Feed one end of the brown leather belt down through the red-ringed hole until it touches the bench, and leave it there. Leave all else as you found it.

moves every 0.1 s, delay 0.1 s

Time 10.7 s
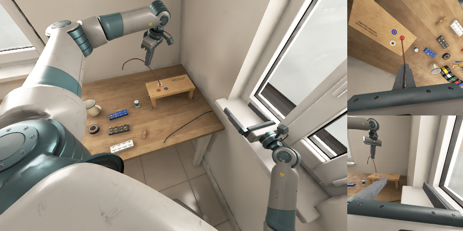C552 R575623357467507594594508532128e577654218 L463611425466593516457500410004e417552365

hold
hold
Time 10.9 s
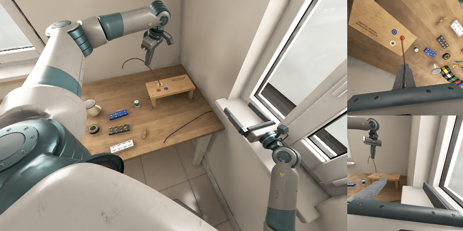C552 R575623357467507594594508532128e577654218 L463611425466593516457500410004e417552365

hold
hold
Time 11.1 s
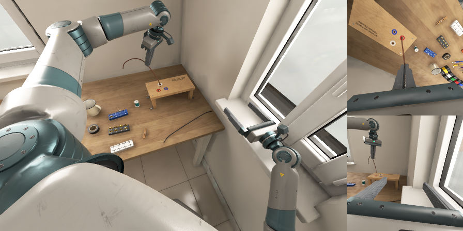C552 R575623357467507594594508532128e577654218 L463611425466593516457500410004e417552365

hold
hold
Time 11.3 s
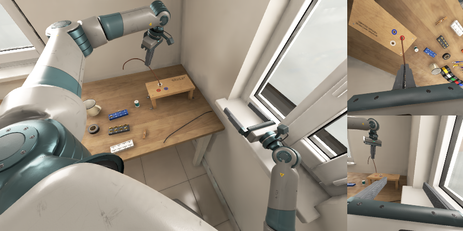C552 R575623357467507594594508532128e577654218 L463611425467593516457500410004e417552365

hold
hold
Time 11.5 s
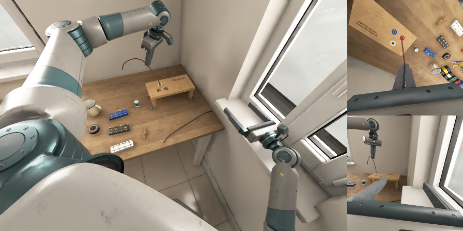C552 R575623357467507594594508532128e577654218 L463611425467593516457500410004e417552365

hold
hold
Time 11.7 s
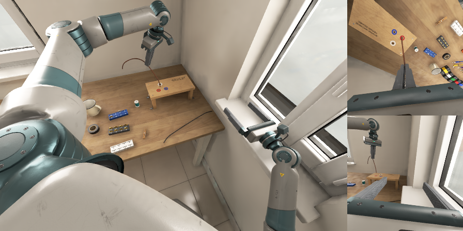C552 R575623357467507594594508532128e577654218 L463611425467593516457500410004e417552365

hold
hold
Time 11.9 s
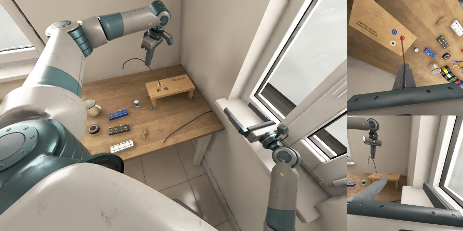C552 R575623357467507594594508532128e577654218 L463611425467593516457500410004e417552365

hold
hold
L500499498500501501500
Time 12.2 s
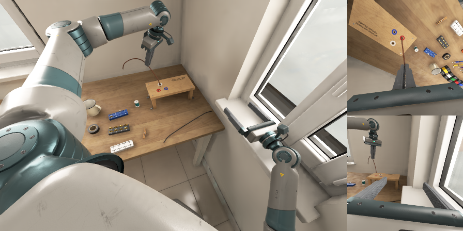C552 R575623357467507594594508532128e577654218 L463611425467593516457500410004e417552365

L500501498501501502500
L500503498
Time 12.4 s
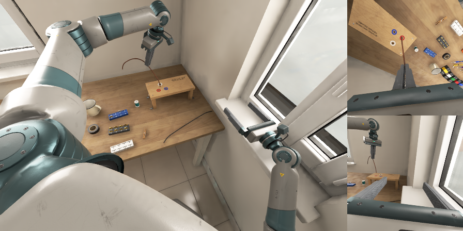C552 R575623357467507594594508532128e577654218 L463611425466593516457500410004e417552365

L499505498502500503500
L499507499502500504500
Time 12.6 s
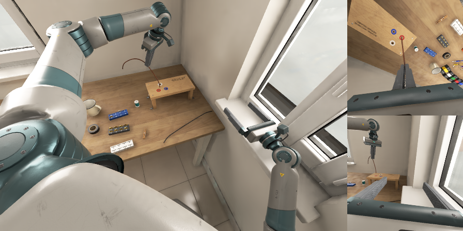C552 R575623357467507594594508532128e577654218 L463612425465592517456500410004e417553365

L499509499503500505500
L499509499503500505500
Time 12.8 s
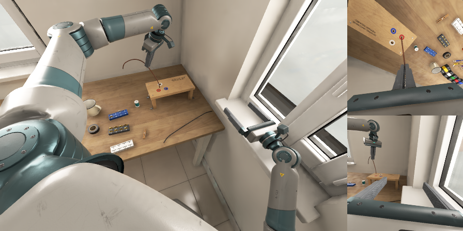C552 R575623357467507594594508532128e577654218 L463613425463591518456500410004e417553365

L499508498503500505500
L499506498502500504500
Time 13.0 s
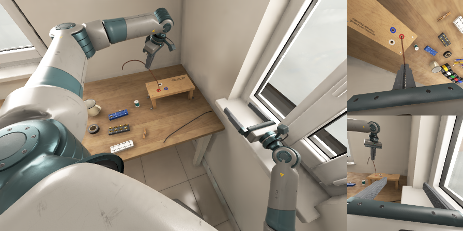C552 R575623357467507594594508532128e577654218 L463615425460590520456501410004e418554365

L499504498
hold
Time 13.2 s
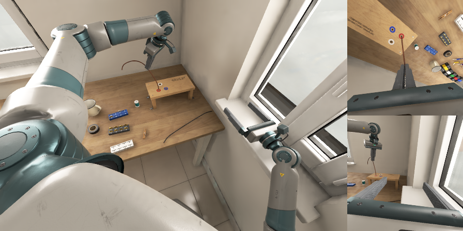C552 R575623357467507594594508532128e577654218 L463616425458589521456501410004e419554365

hold
hold
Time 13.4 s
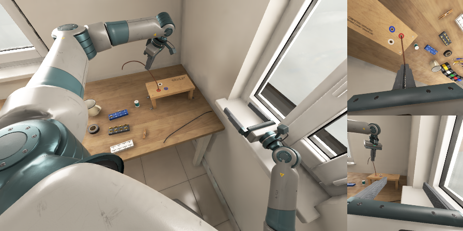C552 R575623357467507594594508532128e577654218 L462617425458588521456501410004e419555365

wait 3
L501498498
hold
hold
L501499499
L501499499500499501500
L501500499
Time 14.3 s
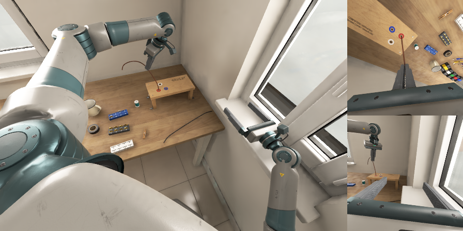C552 R575623357467507594594508532128e577654218 L463617425458588521456501410004e419555365

L501501499
L501504499
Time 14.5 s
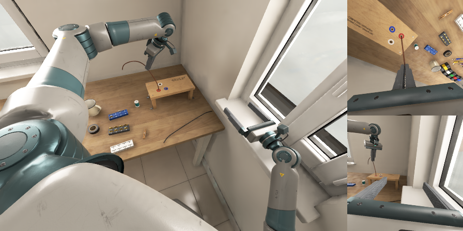C552 R575623357467507594594508532128e577654218 L463617425457588520457500410004e420555366

L500506499
L500508499
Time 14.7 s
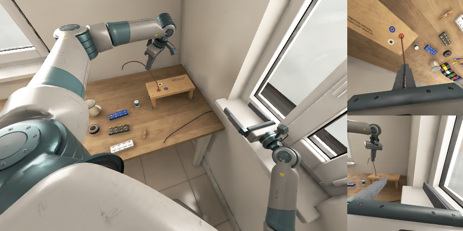C552 R575623357467507594594508532128e577654218 L463617425457588520457500410004e420555366

L500509499
L502509498501500501500
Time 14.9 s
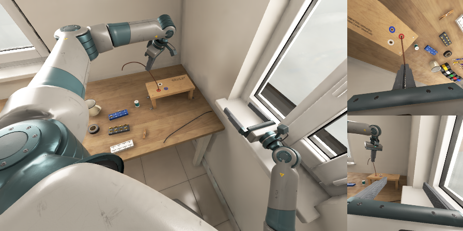C552 R575623357467507594594508532128e577654218 L463619425457588520457500410004e420556366

L503508497502500502500
L503505497
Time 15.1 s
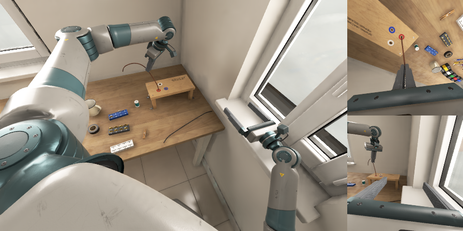C552 R575623357467507594594508532128e577654218 L463621425457588520457500410004e420557366

L502502498501500502500
hold
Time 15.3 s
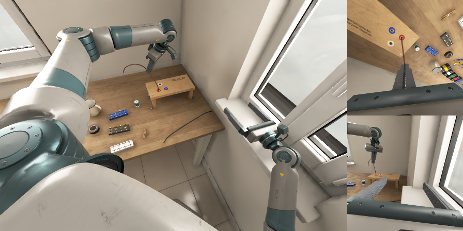C552 R575623357467507594594508532128e577654218 L463622425456587521457500410004e421557366

hold
L500498498
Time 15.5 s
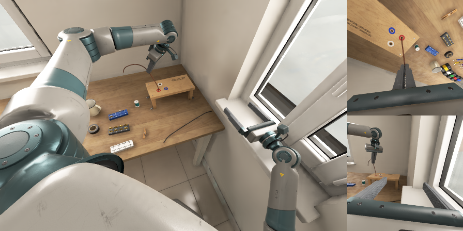C552 R575623357467507594594508532128e577654218 L464622425455587522457500410004e421557366

hold
L500498498
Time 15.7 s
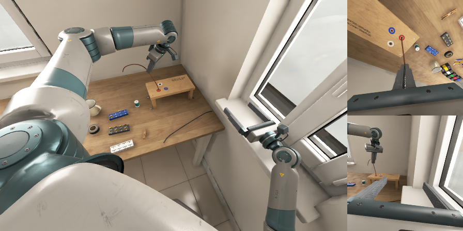C552 R575623357467507594594508532128e577654218 L464622425455587521457500410004e422557366

hold
hold
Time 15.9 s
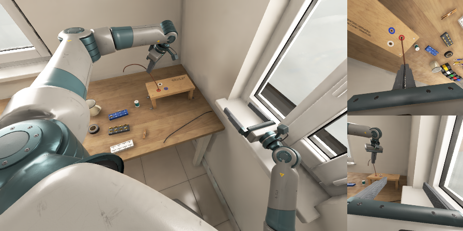C552 R575623357467507594594508532128e577654218 L463622425455587522457500410004e422557366

L501499498
L501501498501500501500
L504504497502500504500
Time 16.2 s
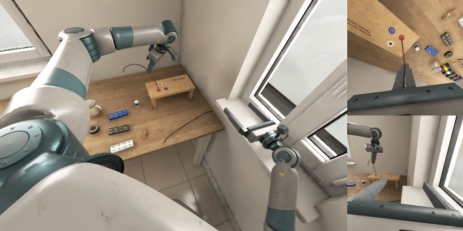C552 R575623357467507594594508532128e577654218 L464622425455587522457500410004e422557366

L506507495503500506500
L510511494504500508500
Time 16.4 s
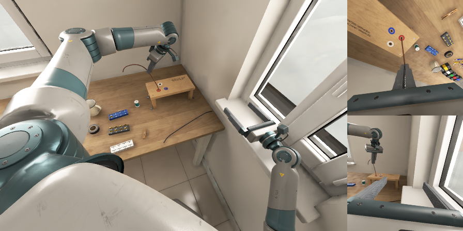C552 R575623357467507594594508532128e577654218 L464623425453586522457500410004e422558366

L513513492504500508500
L515516491504500507500
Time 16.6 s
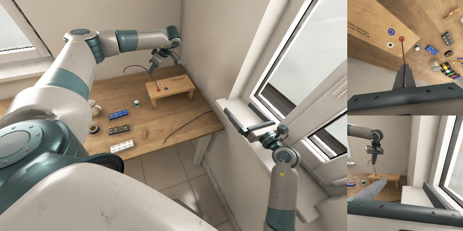C552 R575623357467507594594508532128e577654218 L466625424450583524457500410004e425559367

L516517491503500506500e523505504
L515519491503500504500e524501505
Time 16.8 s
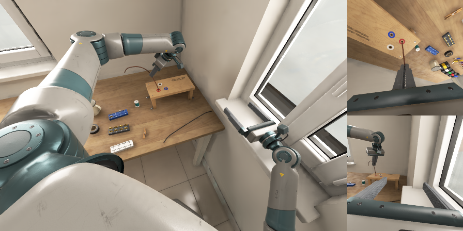C552 R575623357467507594594508532128e577654218 L468628423446580526457501410004e428560368

L514519492502500504500e523502504
L512521492502500503500e520506503
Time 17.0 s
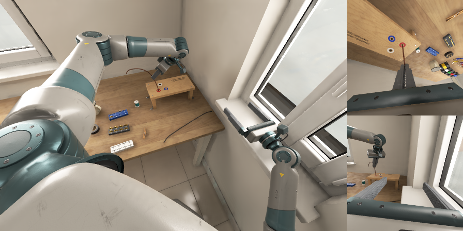C552 R575623357467507594594508532128e577654218 L470631422444578527457501410004e431561368

L510523493501501503500
L508524494502500503500
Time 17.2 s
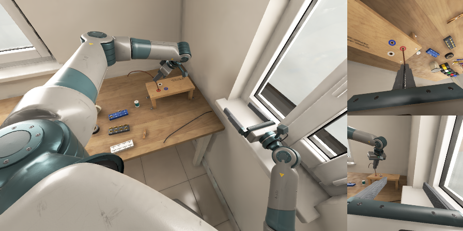C552 R575623357467507594594508532128e577653218 L472635421443577528457501410004e434561369

L508524495
L507524495502500502500
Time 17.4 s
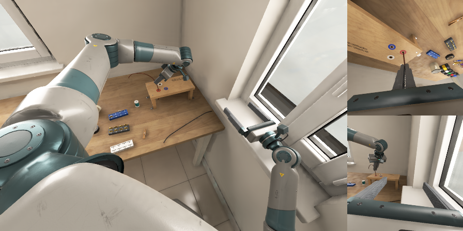C552 R575623357467507594594508532128e577654218 L473639420441576528457501410004e437563369

L506524495
L506522495
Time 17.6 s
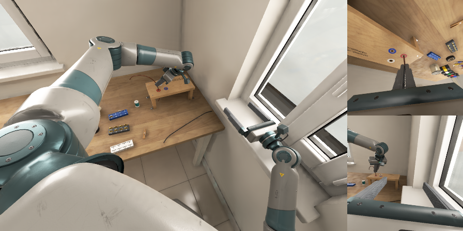C552 R575623357467507594594508532128e577654218 L474643419441575529457501410004e439565369

L505518496
L503513497
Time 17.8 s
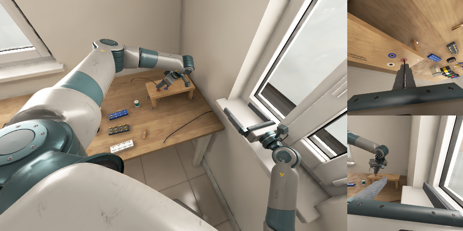C552 R575623357467507594594508532128e577654218 L475647419440575529457501410004e441568369

L502508498
hold
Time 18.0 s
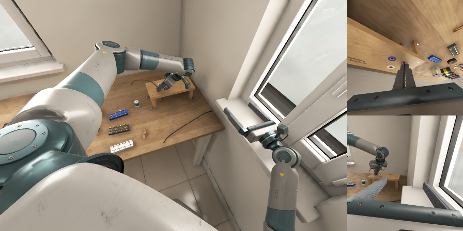C552 R575623357467507594594508532128e577654218 L476649419440575529457501410004e442569369

hold
hold
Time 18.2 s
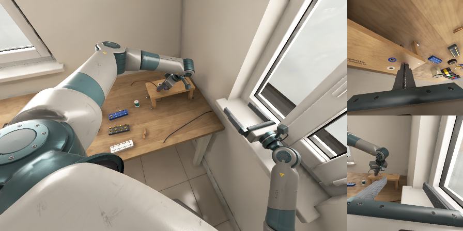C552 R575623357467507594594508532128e577654218 L476650419440575529457501410004e442570369

L500498498500500501500
hold
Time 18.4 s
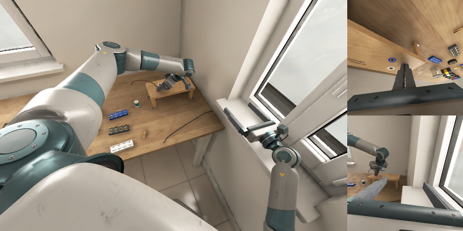C552 R575623357467507594594508532128e577654218 L476650419440575529457501410004e442570369

hold
L501499499500500500500
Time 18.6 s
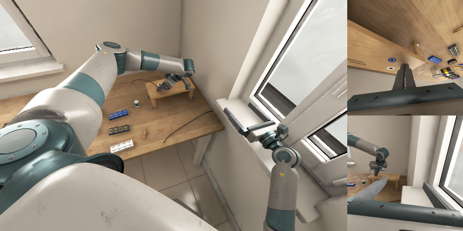C552 R575623357467507594594508532128e577654218 L476650418440574529457501410004e442570369

hold
hold
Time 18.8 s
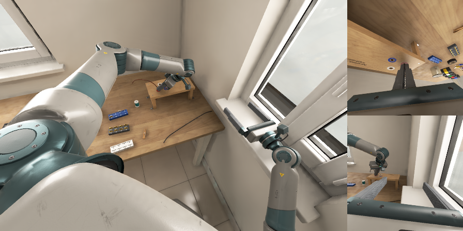C552 R575623357467507594594508532128e577654218 L476650418440574529457501410004e442570369

hold
hold
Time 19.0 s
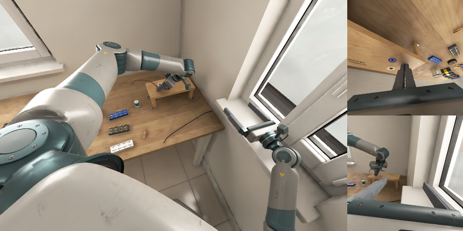C552 R575623357467507594594508532128e577654218 L476650419440574529457501410004e443570369

hold
hold
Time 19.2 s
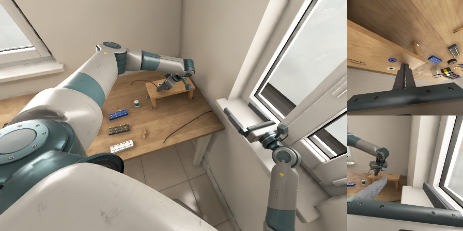C552 R575623357467507594594508532128e577654218 L476650419440574529457501410004e443570369

L500498498500500500516
hold
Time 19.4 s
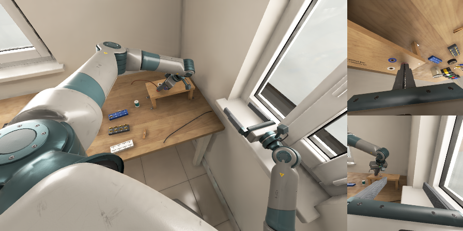C552 R575623357467507594594508532128e577654218 L476650419440574529457501410004e443570369

hold
L500498499
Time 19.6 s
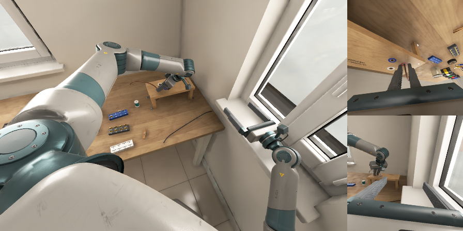C552 R575623357467507594594508532128e577654218 L476650418440575529457501410020e442570369

L502496498500500499518
L508487495498500496500
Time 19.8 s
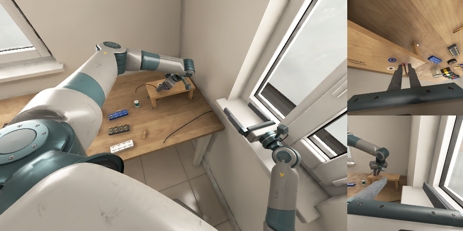C552 R575623357467507594594508532128e577654218 L476650418440575529457501410033e442570369

L516476491496500492513
L526462487494500486500
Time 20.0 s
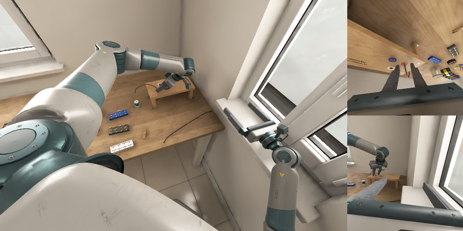C552 R575623357467507594594508532128e577654218 L477648418442576528457501410050e442569369

L533453483492500483513
L537447481491500480500
